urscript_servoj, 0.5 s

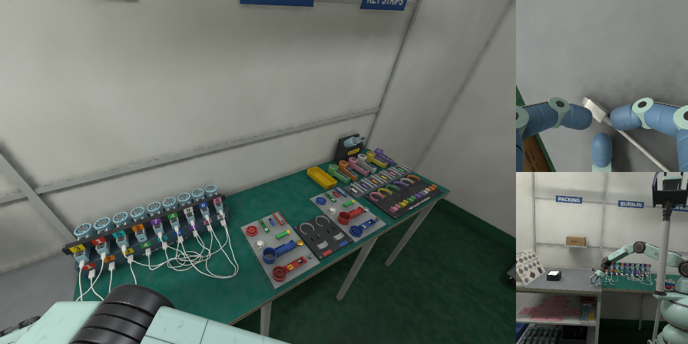R joints -54 64 58 31 42 98, 308 655 16, -21 47 -86, 34 -79 -51, 18, tips 0 -18 132, 15 8 132, -14 8 132. Torso joints 266. Base. Camera 50 169 731, 71 -38 -59, -47 -88 0
servoj([-0.9351, 1.1204, 1.0073, 0.5432, 0.7297, 1.7068])
rq_move(222)
set_thumb([0.000, -0.018, 0.132])
set_index([0.015, 0.008, 0.132])
set_middle([-0.014, 0.008, 0.132])
set_torso([0.266])
set_base([0.000, 0.000, 0.0000])

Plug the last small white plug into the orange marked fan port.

servoj([-0.9366, 1.1487, 0.9863, 0.5468, 0.7234, 1.7018])
rq_move(218)
set_thumb([0.000, -0.019, 0.133])
set_index([0.016, 0.009, 0.133])
set_middle([-0.016, 0.009, 0.133])
set_base([0.000, 0.000, 0.0001])
